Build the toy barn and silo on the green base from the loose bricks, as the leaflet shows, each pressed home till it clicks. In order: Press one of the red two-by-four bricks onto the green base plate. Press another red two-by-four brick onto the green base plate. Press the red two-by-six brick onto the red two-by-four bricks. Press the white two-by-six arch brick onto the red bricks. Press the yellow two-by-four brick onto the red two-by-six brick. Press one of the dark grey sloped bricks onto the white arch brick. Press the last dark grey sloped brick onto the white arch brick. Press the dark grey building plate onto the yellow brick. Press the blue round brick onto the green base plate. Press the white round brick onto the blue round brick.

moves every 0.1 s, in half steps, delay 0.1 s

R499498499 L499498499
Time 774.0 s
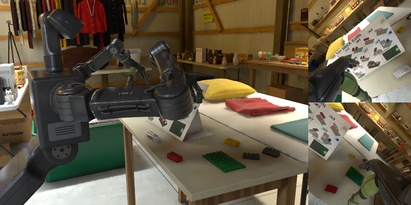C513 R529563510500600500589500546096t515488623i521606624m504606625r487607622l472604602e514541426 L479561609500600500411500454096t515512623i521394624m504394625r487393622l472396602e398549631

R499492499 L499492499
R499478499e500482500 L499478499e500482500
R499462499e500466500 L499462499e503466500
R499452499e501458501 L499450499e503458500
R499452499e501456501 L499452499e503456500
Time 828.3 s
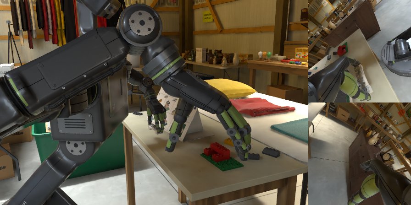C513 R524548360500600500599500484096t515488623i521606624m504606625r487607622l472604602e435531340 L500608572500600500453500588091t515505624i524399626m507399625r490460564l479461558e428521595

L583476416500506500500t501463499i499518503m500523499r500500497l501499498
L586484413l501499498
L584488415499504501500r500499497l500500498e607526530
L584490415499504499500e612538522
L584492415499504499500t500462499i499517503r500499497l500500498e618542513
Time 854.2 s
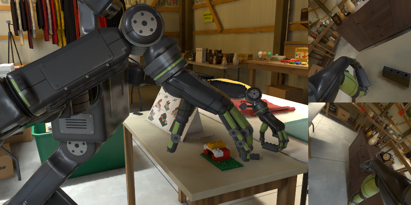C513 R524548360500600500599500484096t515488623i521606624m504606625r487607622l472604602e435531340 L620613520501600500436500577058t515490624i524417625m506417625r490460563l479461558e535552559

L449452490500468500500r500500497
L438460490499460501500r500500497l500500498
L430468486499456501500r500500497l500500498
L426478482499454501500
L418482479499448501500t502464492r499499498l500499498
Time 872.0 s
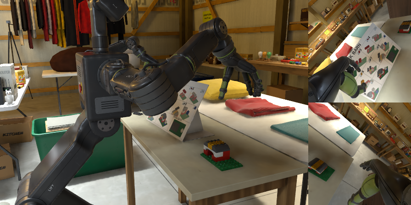C513 R569548472500600500593500538096t515488623i521606624m504606625r487607622l472604602e504531408 L494557635500600500400500500023t516479622i516427623m506455562r490457556l478458551e401532656

B499539556
B500533547
B501526537
L503498494501500501500 B501518526
L504496496 B500510515
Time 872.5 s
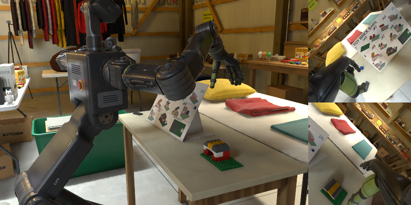C513 R568547517500600500583500556096t515488623i521606624m504606625r487607622l472604602e518531441 L462557661501600500402500480023t516479622i516427623m506455562r490457556l478458551e367532663

hold
hold
hold
hold
hold
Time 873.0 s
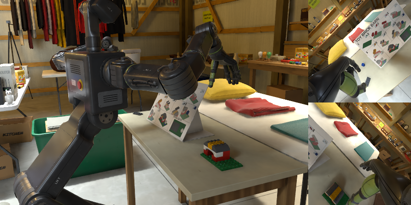C513 R568548522500600500582500558096t515488623i521606624m504606625r487607622l472604602e519531445 L459557663500600500403500477023t516479622i516427623m506455562r490457556l478458551e363532663

L508504521500518500500
L516510538500538500500
L525524549500550500500
L527540556500556500500
L527562559500558500500
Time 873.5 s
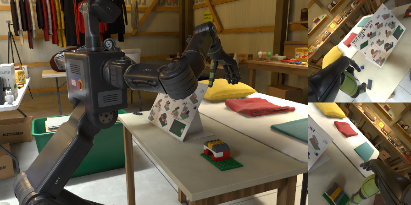C513 R568548522500600500582500558096t515488623i521606624m504606625r487607622l472604602e519531445 L462559670500600500400500501023t516479622i516427623m506455562r490457556l478458551e366532666

L525578557501556499500
L524590550501550499500
L519598541501542499500
L515604534501534499500
L510604527501528499500
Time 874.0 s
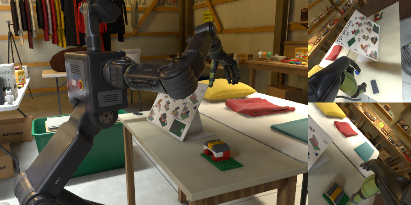C513 R568548522500600500582500558096t515488623i521606624m504606625r487607622l472604602e519531445 L468582684500600499412500548023t516479622i516427623m506455562r490457556l478458551e379536672

L507602518501520499500e538522512
L506596511501512499500
L502576507503506500500
L499554501
L500526500
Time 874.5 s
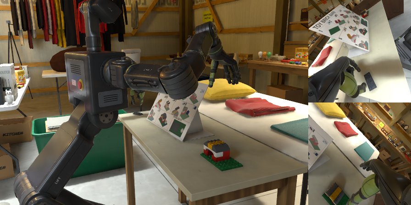C513 R568548522500600500582500558096t515488623i521606624m504606625r487607622l472604602e519531445 L470609689500600500421500562023t516479622i516427623m506455562r490457556l478458551e389543675

L500506500500500500500
hold
hold
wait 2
L499496499
L500496497
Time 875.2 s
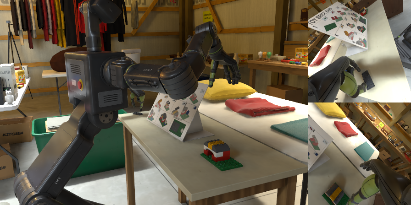C513 R568548522500600500582500558096t515488623i521606624m504606625r487607622l472604602e519531445 L470612689500600500422500562023t516479622i516427623m506455562r490457556l478458551e390544675

hold
hold
hold
L497520497
L494540497
L496544499500502500500
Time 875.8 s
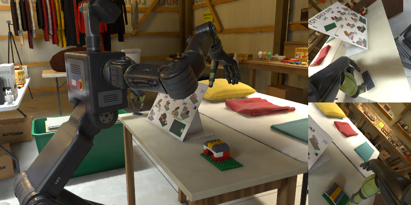C513 R568548522500600500582500558096t515488623i521606624m504606625r487607622l472604602e519531445 L470614689500600500422500562023t516479622i516427623m506455562r490457556l478458551e390544675

L499538499
L500530500
L496526502t500501500i499497501
L496526502
Lt500501500i499495502
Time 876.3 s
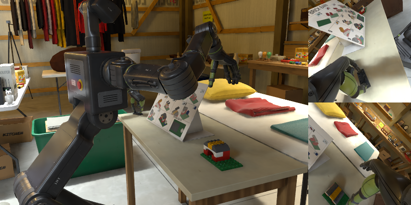C513 R568548521500600500582500558096t515488623i521606624m504606625r487607622l472604602e519531445 L470620688501600500422501563024t516481622i516429621m506455562r490457556l478458551e391547675

Lt500501500
hold
L494524503t500499500i499496502
L494518503t501493499i500502501m500500501
L494512503t501492499i500503501
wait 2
Lm500500499
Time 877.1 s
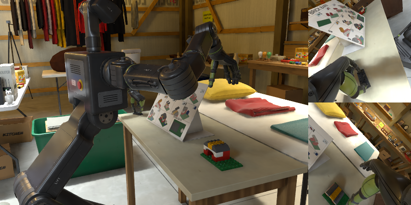C513 R568548522500600500582500558096t515488623i521606624m504606625r487607622l472604602e519531445 L470620688501600499422501563024t515480622i516429622m506455563r490457556l478458551e391547675

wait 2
L496512502
L496508502
L496500502
L496482502
L499462501
L500440500
L500428494500498500500
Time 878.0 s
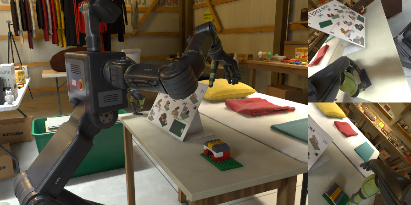C513 R568548522500600500582500558096t515488623i521606624m504606625r487607622l472604602e519531445 L470616689500600500422500563016t516474621i516432622m506455562r490457556l478458551e390546675

L500414492500496500500t499519498i499484493m500502512r500503510l501503509e482466499
L502402483500492500500t499518496
L505396472500488500500t499514495i499489493
L508396460500482500500t500502493i500500493
L510400449499478501500t500496491i500504493
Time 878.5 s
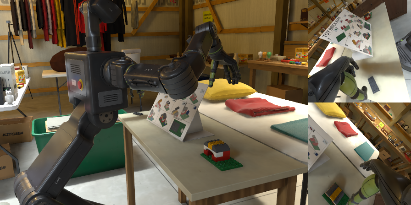C513 R568548522500600500582500558096t515488623i521606624m504606625r487607622l472604602e519531445 L471593685500600500418500558038t515490618i515418615m506457574r490460565l479461559e384538674

L508432457499482501500t500495491i500504494
L504472482t500495494i500504498
L500494497499498499500t501496497i501504499
Lt501495499i501505500
Lt501495499i501505500
